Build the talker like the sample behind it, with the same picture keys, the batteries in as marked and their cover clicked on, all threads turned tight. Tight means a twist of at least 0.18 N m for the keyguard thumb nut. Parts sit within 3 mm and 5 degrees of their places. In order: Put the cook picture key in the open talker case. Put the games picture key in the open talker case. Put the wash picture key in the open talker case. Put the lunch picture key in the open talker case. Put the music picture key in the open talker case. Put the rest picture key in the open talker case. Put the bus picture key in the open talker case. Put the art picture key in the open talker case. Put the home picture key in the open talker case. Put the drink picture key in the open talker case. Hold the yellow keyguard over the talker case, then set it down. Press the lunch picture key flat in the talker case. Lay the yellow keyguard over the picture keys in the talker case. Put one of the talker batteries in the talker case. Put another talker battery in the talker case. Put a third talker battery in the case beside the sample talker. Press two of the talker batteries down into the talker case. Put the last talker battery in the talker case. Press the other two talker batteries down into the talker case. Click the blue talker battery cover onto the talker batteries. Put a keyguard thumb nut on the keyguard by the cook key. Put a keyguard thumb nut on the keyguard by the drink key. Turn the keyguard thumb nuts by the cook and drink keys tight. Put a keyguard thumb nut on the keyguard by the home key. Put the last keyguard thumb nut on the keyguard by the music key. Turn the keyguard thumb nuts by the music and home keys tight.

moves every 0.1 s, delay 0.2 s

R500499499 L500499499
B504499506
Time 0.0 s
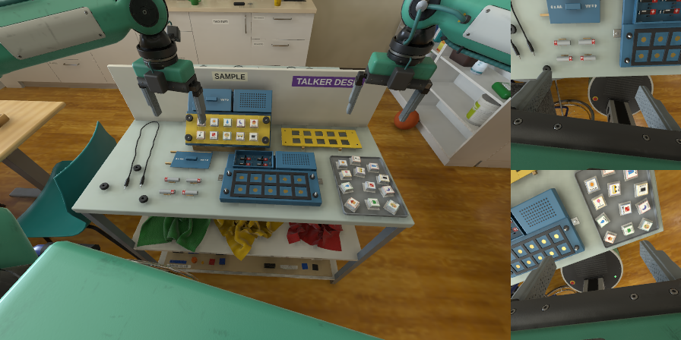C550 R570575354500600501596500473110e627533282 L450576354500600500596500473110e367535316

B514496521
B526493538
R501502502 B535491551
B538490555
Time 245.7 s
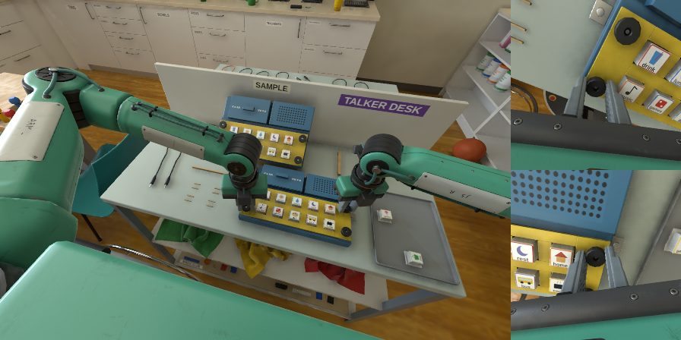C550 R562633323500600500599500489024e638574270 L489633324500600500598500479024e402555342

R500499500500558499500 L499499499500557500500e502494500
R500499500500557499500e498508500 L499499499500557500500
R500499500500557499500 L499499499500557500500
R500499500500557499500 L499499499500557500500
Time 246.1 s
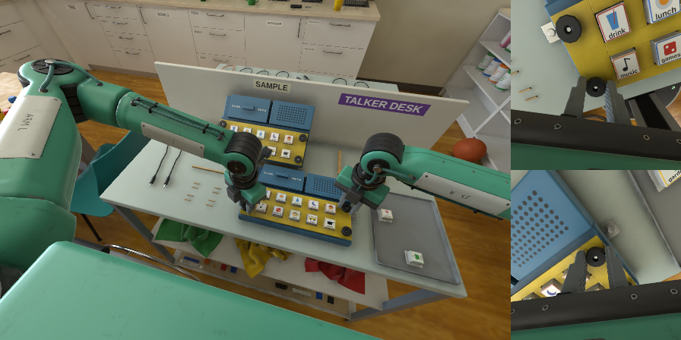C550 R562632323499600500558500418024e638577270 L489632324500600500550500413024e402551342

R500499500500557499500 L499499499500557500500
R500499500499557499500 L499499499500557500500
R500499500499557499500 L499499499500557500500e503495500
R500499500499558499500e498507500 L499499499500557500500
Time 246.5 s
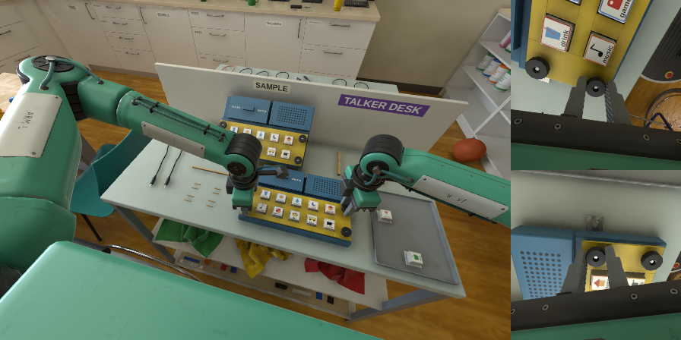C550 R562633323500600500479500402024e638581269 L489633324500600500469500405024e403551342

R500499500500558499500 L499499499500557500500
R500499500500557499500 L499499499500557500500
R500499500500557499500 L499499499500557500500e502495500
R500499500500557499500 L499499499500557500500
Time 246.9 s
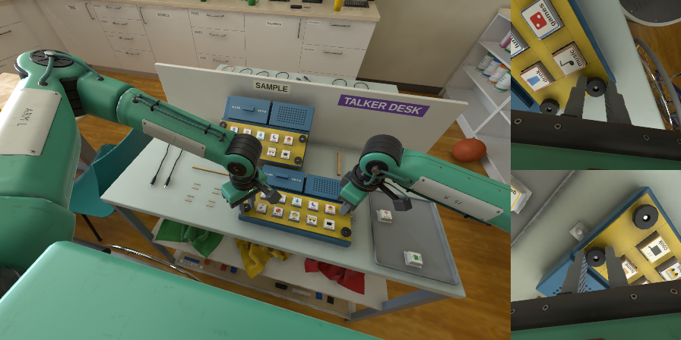C550 R562633323500600500413500451024e637585268 L490633324500600500409500459024e404549342

R500498500500557499500 L499499499500557500500
R500498500500557499500 L499498499500557500500e501496500
R500498500500557499500 L499498499500557500500
R500498500500557499500 L499498499500557500500e501494500
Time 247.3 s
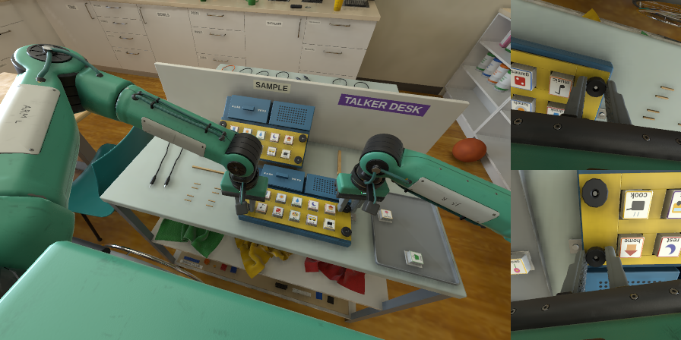C550 R562633323500600500405500532024e636589267 L490633324500600500408500540024e405547342

R500498500500557499500 L499498499499557500500
R500498500500557499500 L499498499499557500500e501495500
R500498500499553499500 L499498499500554500500
R500498500499533499500 L499498499500534500500
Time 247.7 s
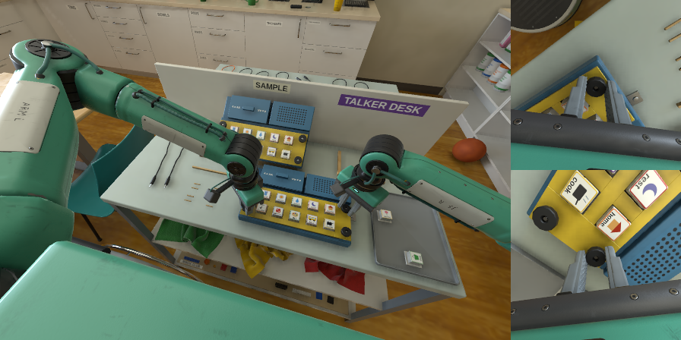C550 R562633323499600500460499592024e635593266 L490633324500600500468500595024e405545342

R500498500500513499500 L499498499500513500500
hold
hold
R500498500500499499510 L499498499500499500510
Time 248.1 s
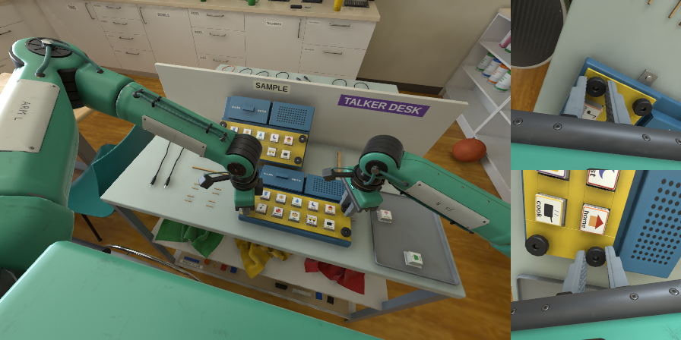C550 R562634323500600500489500599024e634595266 L490634324500600500499500600024e406545342

R500498500500499499508 L499498499500499500508
hold
hold
hold
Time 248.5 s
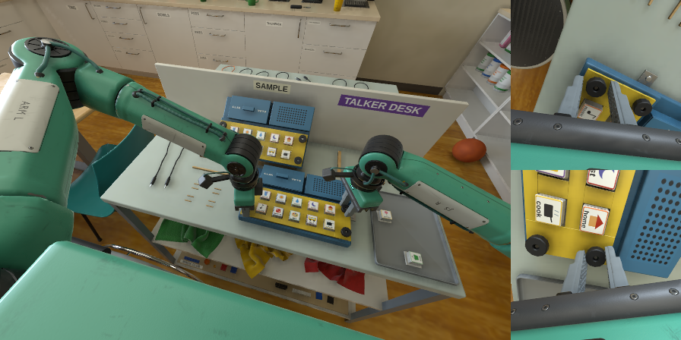C550 R562634323500600500489500599024e634595266 L489633324500600500498500600032e405544342

hold
hold
hold
R499499499500497500500 L500499499500497500500
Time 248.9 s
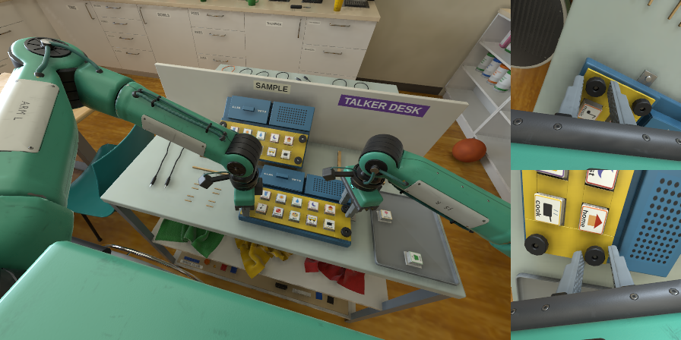C550 R562633323500600500489500599032e634595266 L489633324500600500498500600032e405544342

R499499499500480500500 L500499499500478500500e500501500
R499500499500462500500e503490503 L499500500500457500500
R500500499500452501500 L499499499500447500500
R500498499500451501500 L500499499500446500500
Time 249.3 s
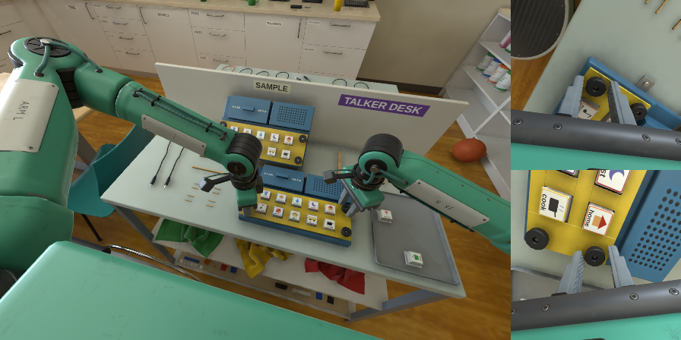C550 R562633323500600500462500592032e634593267 L489633324500600500467500594032e405544342

R500499499500451500500 L500500499500446500500e500505500
R500499499501451500500 L500500499500445500500
R500499499500451501500 L500499499500445500500
R500499499500451501500 L499499499500445500500e498504500
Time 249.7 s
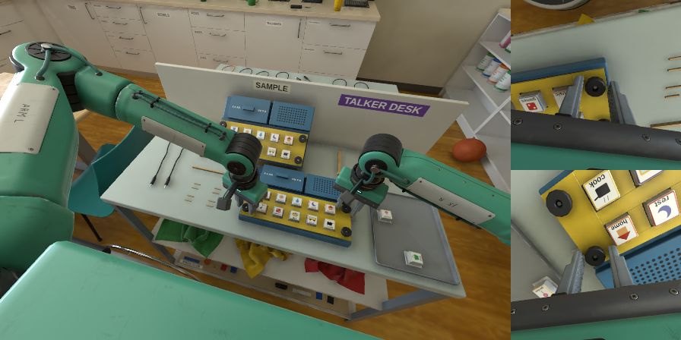C550 R562633323500600500410500544032e636589268 L489633324500600500409500542032e404546342

R499499499500451500500 L499499499500445500500
R499499499501450500500 L500499499500445501500
R499499499501450501500 L500500499500445501500e500504501
R500499499500451501500 L500499499500445500500
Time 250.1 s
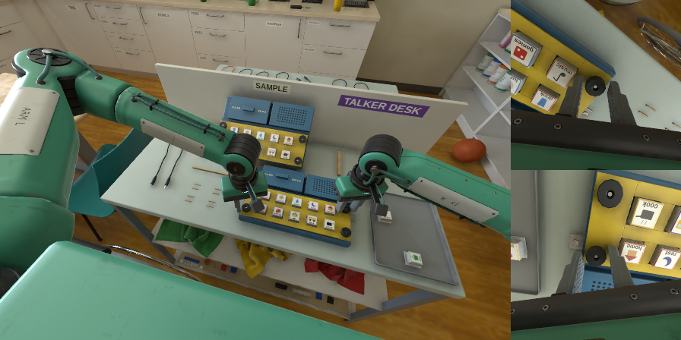C550 R562634323500600500404500473032e637586268 L489633324500600500407500464032e404549342

R500500499500451500500 L500499499501445500500
R500499499500451500500 L499499499500445500500e499506499
R500499499500451500500e502492502 L499500499500446500500
R500499499500451501500 L500499499500446500500
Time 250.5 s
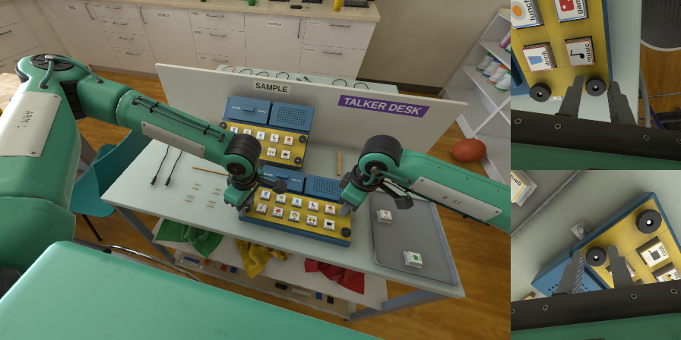C550 R562633323500600500446500416032e637583269 L489633324500600500462500408032e403550342

R500498500500451501500 L500498499500445500500
R500500499500451500500 L500500499500445500500
R499499499501450500500 L500500500500445500500e500506500
R499499499500450501500 L500500499500445500500
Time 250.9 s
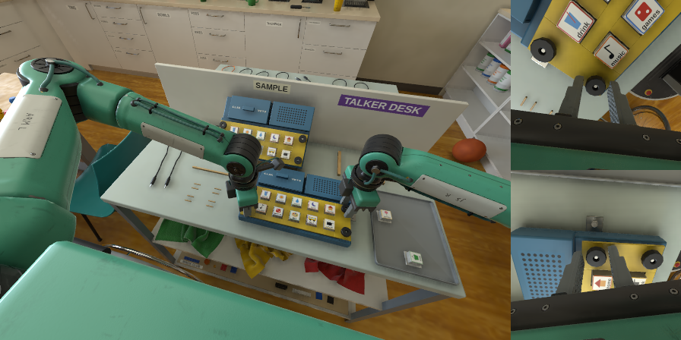C550 R562633323500600500515500401032e638580269 L489633324500600500540500408032e402553342

R500499499500451501500 L500499499500445500500e498505500
R500499499500451500500 L499499499500445500500
R500499499500451500500 L499499499500445500500e498506500
R500499499500451500500 L500499499500445500500
